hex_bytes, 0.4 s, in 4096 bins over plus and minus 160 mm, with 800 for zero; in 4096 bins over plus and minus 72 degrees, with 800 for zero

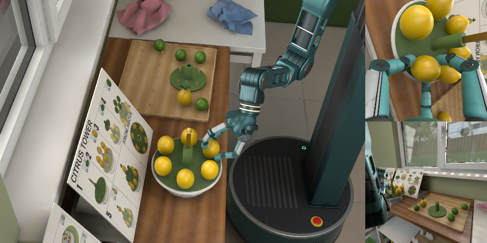R 130 1216 1011, -69 68 -25, -63 -38 68, 45, tips 0 -30 152, 25 15 151, -28 16 152. Base. Camera 1320, 3 74 68, 100 -4 0

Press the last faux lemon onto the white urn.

7E17ED83281F7D8800CC08008008007F27ED7E081581B808800800800
